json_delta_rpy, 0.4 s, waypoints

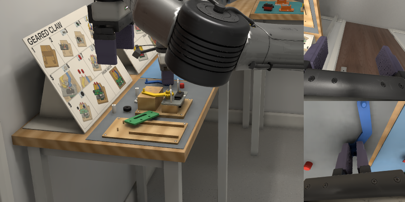R 567 -343 17, 0 -1 -100, 34 -94 1, 12. L 499 292 315, 0 0 -100, 0 100 0, 94. Camera 148 1203 605, 27 -88 -38, -96 -28 -4

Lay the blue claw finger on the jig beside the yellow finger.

{"right": {"position": {"x": -3.4, "y": 9.5, "z": 26.7}, "rotation": {"roll": 0.4, "pitch": -0.4, "yaw": 0.5}, "grip": 0.08}, "left": {"position": {"x": 0.0, "y": -0.5, "z": -0.1}}}
